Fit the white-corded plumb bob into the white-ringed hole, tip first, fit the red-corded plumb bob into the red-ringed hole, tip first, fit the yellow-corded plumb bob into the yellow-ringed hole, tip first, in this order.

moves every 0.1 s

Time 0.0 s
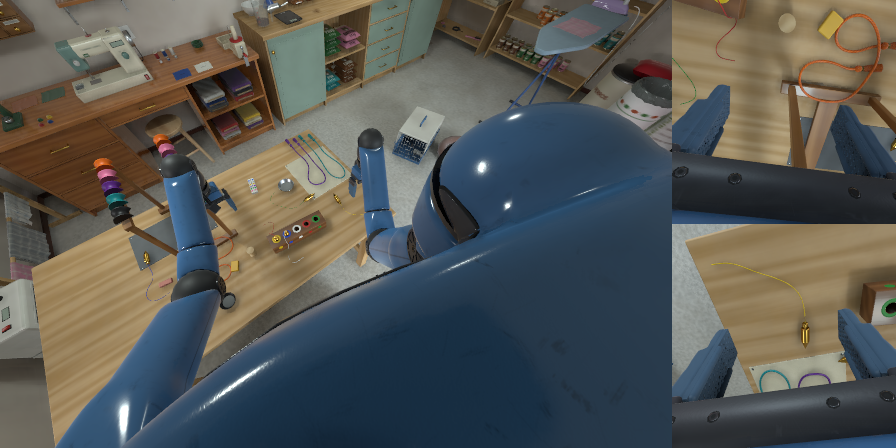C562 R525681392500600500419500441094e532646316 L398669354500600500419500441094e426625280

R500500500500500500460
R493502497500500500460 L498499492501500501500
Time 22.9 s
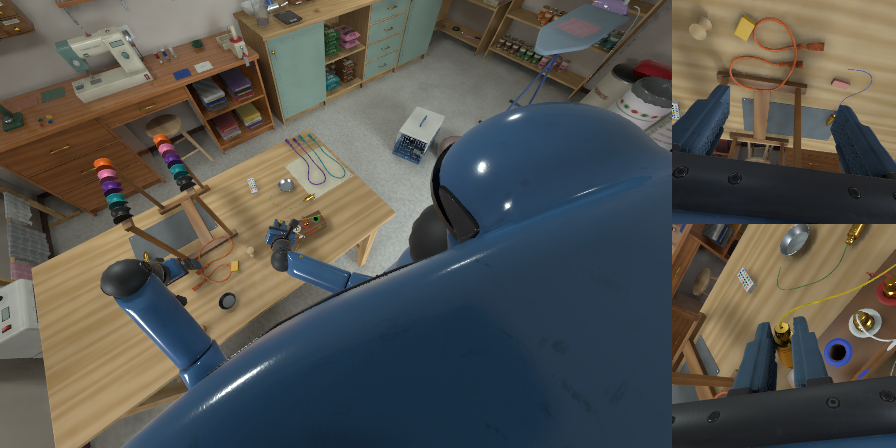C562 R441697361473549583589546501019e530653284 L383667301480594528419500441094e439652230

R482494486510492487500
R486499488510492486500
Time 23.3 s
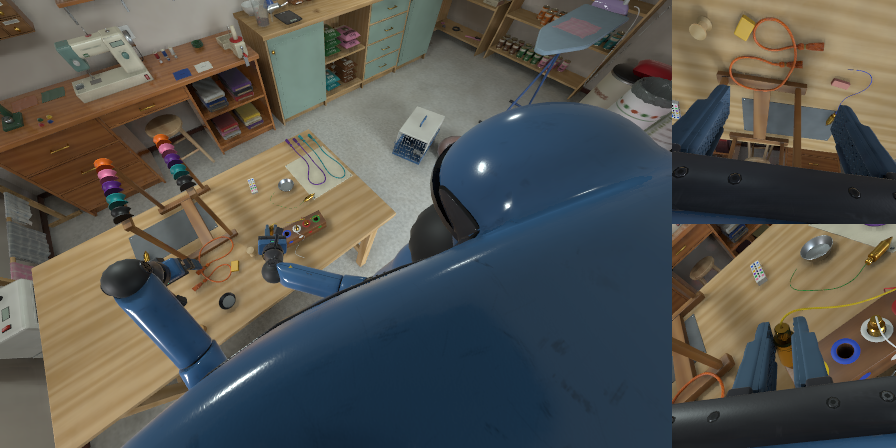C562 R435697356473542587595525518019e526652284 L383667301480594528419500441094e439652230

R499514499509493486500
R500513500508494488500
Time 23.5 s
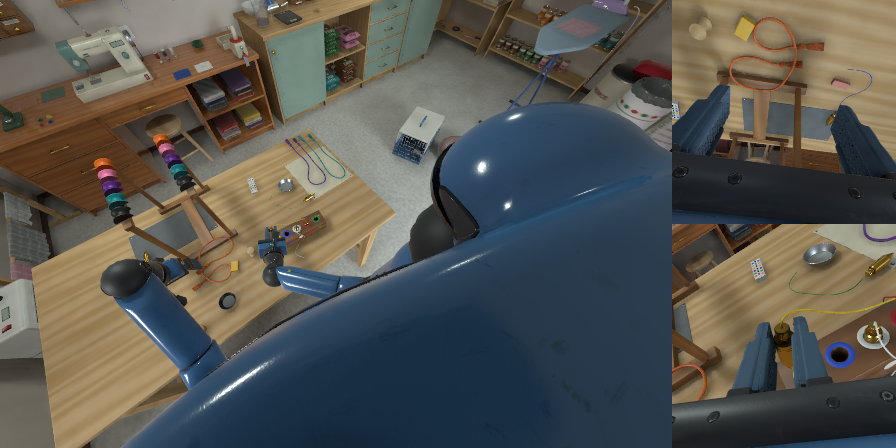C562 R435700356473538588596513524019e524652284 L383667301480594528419500441094e439652230

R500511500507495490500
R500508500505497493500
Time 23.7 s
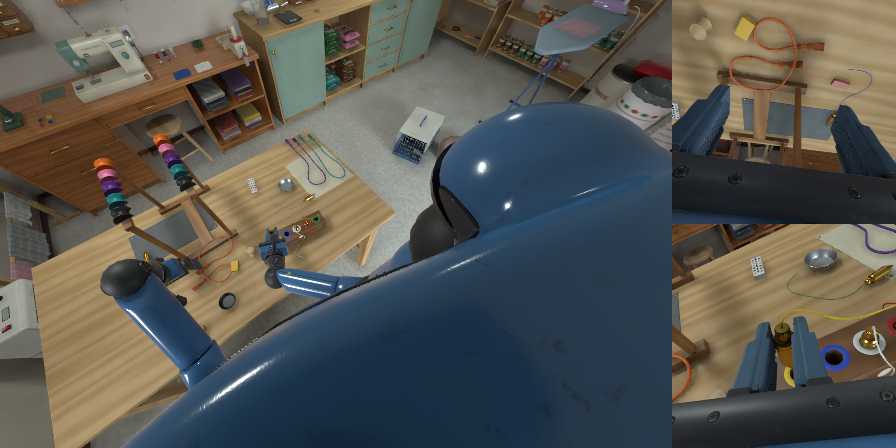C562 R435702356472535589596504528019e523652285 L383667301480594528419500441094e439652230

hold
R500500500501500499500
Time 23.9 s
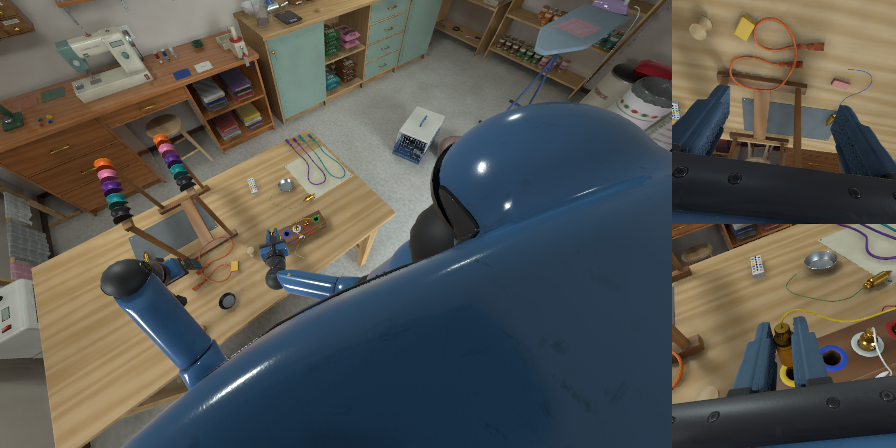C562 R435703356472534590596500529019e522652285 L383667301480594528419500441094e439652230

hold
hold
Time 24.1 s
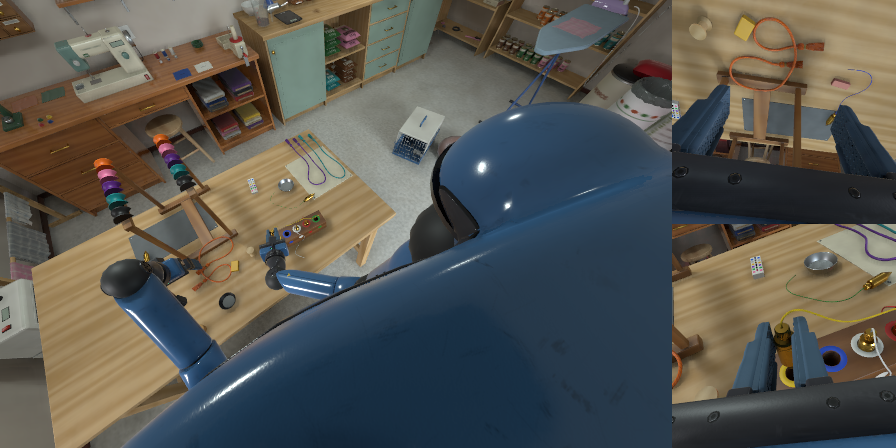C562 R435703356473534590596500529019e522652285 L383667301480594528419500441094e439652230

R500503501
R500508501
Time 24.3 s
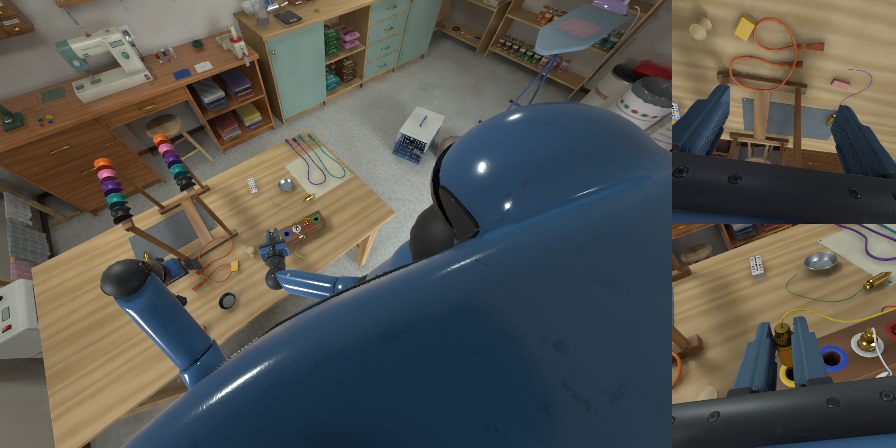C562 R435704356473534590596500529019e522652285 L383667301480594528419500441094e439652230

R500513501500500499500
R500515501
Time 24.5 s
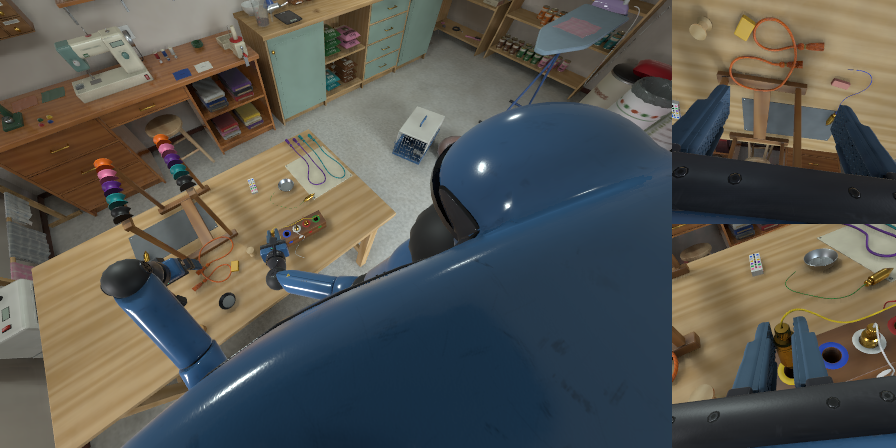C562 R434707356473534590596499529019e520652285 L383667301480594528419500441094e439652230

R500515501
R500514501
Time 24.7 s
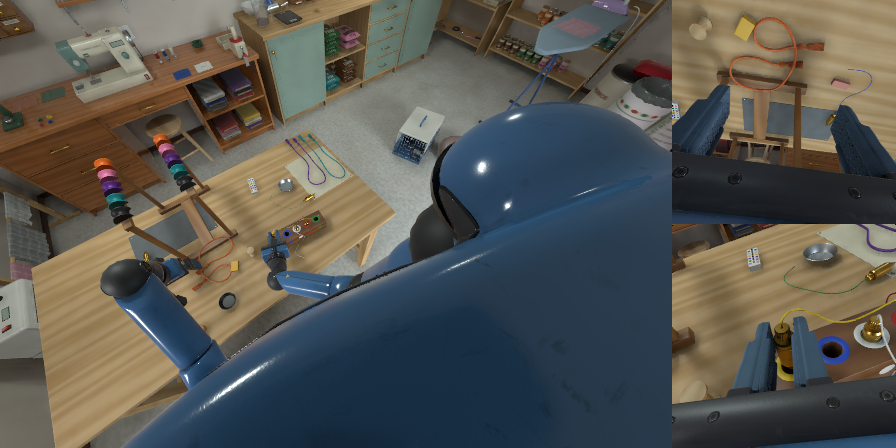C562 R434710357473534590596499529019e518651286 L383667301480594528419500441094e439652230

R501514500
R501512499
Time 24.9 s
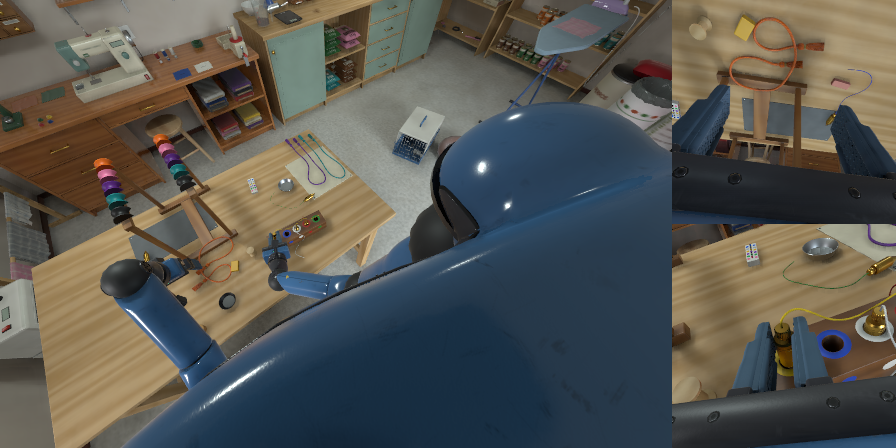C562 R435713357473534590596499529019e516651287 L383667301480594528419500441094e439652230

R501511500
R500509500
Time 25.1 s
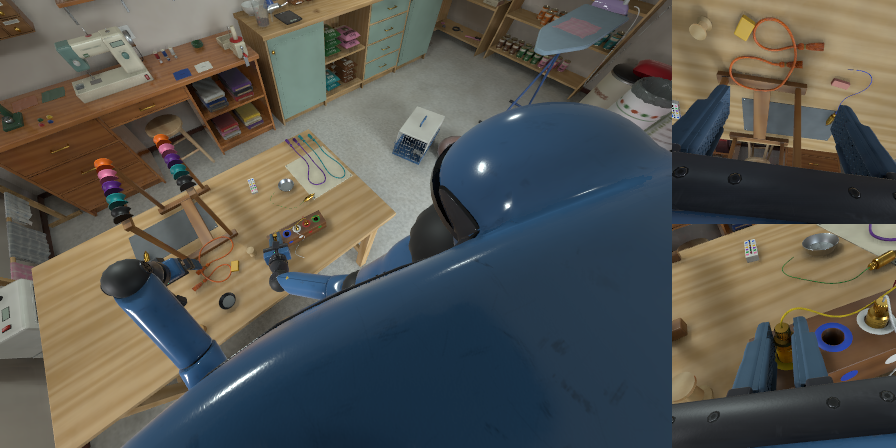C562 R435716357473534590596499529019e514650287 L383667301480594528419500441094e439652230

hold
hold
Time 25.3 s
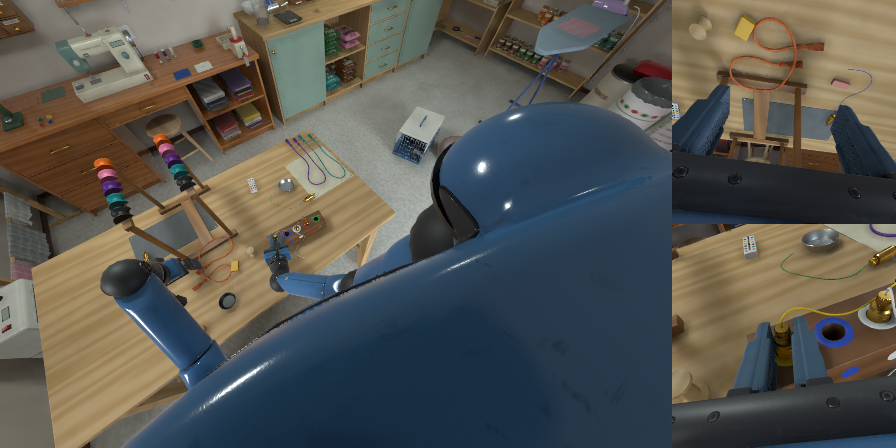C562 R435717357473534590596499529019e513650287 L383667301480594528419500441094e439652230

hold
hold
R500500500501500500531
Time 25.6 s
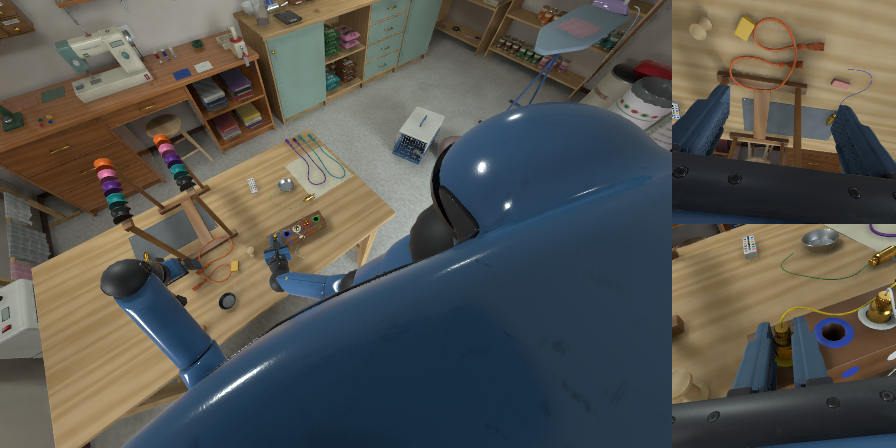C562 R435717357473534590596499529019e513650287 L383667301480594528419500441094e439652230

R500500500
hold
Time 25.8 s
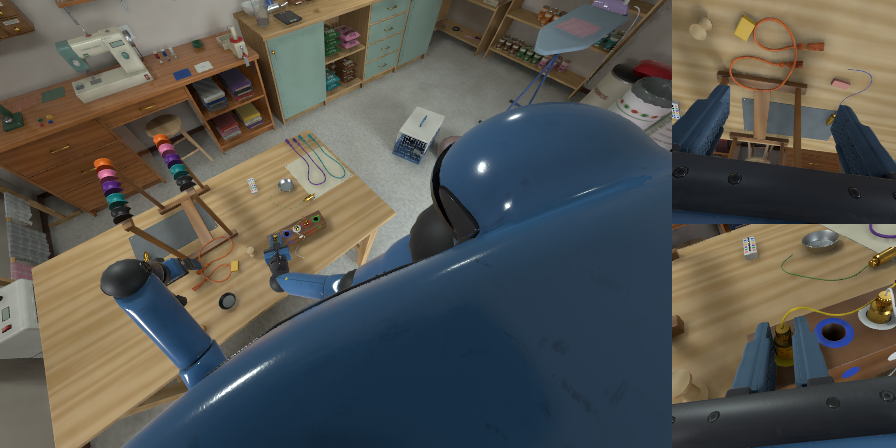C562 R434717357473534590596499529027e513650287 L383667301480594528419500441094e439652230

hold
hold
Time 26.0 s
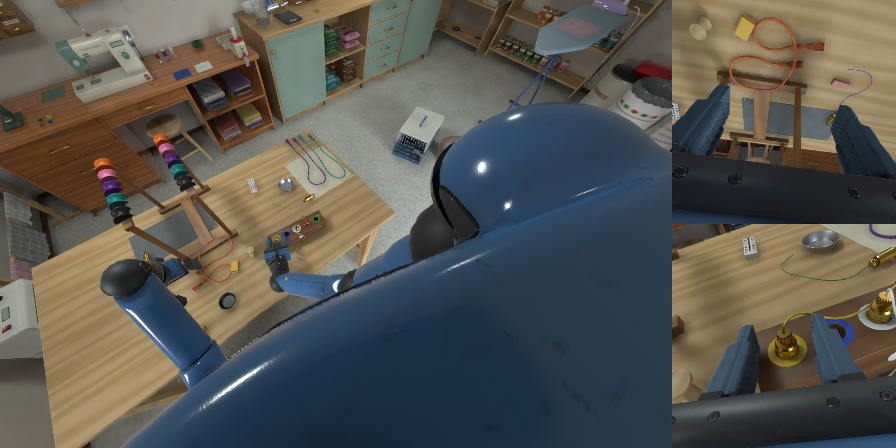C562 R435717357473534590596499529050e513650287 L383667301480594528419500441094e439652230

hold
R501496497
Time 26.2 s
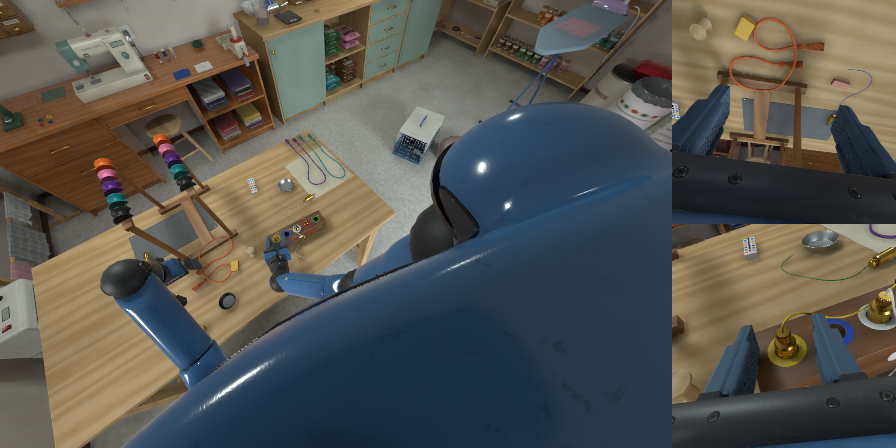C562 R434717357473534590596499529050e513650287 L383667301480594528419500441094e439652230

R502489493
R504482487
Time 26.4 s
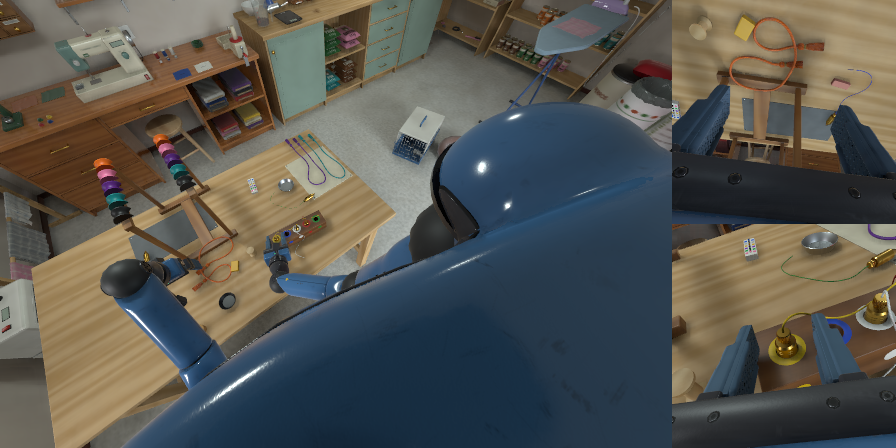C562 R435715355473534590596499529050e516651286 L383667301480594528419500441094e439652230

R507477481499500500500
R509475475
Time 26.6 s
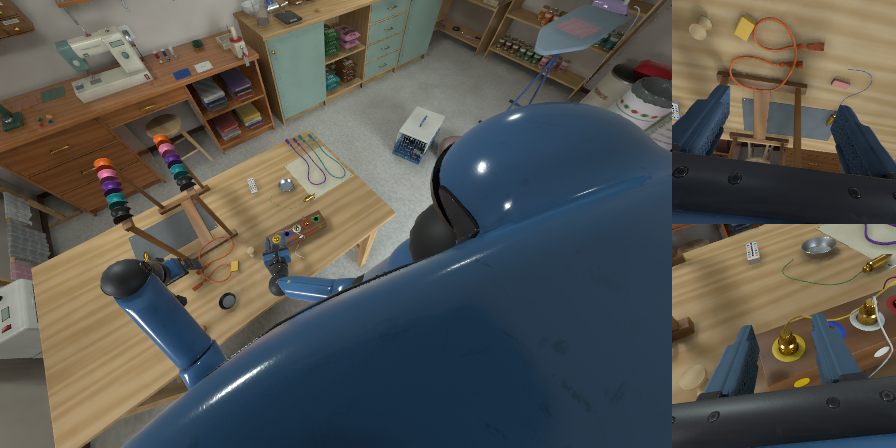C562 R436710351473535590596499529050e521652284 L383667301480594528419500441094e439652230

R511475471
R512478471
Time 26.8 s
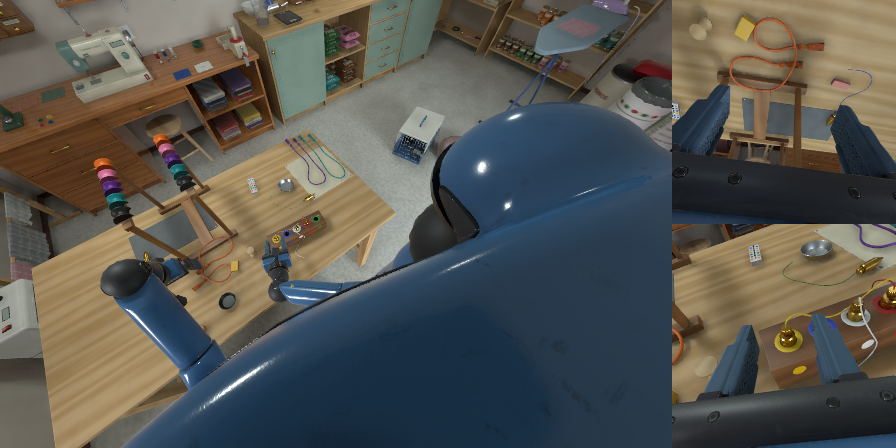C562 R439705345473535590596499529050e527653283 L383667301480594528419500441094e438652230

R510483475
R506489484
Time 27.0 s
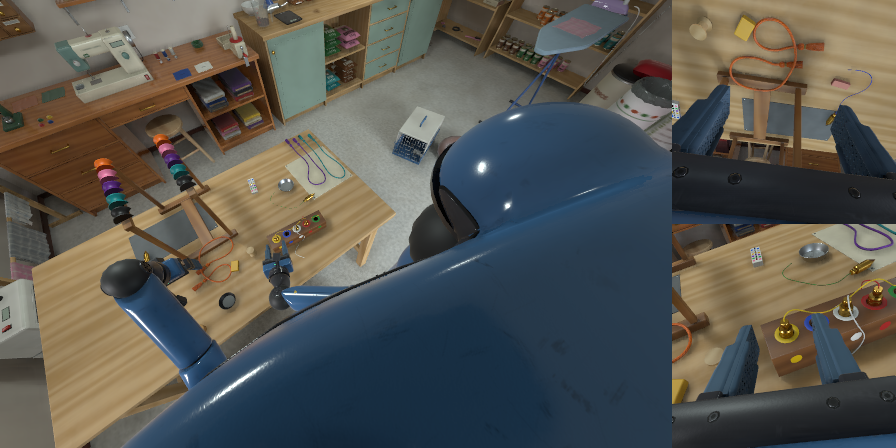C562 R441701339473535590596499529050e532653282 L383667301480594528419500441094e438652230

R503496493
R500499499
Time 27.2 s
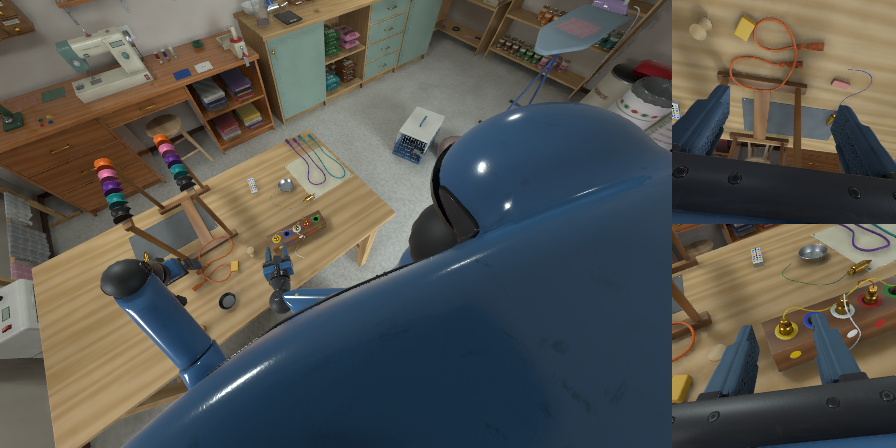C562 R442700337473535590596499529050e533653282 L383667301480594528419500441094e438652230

hold
hold
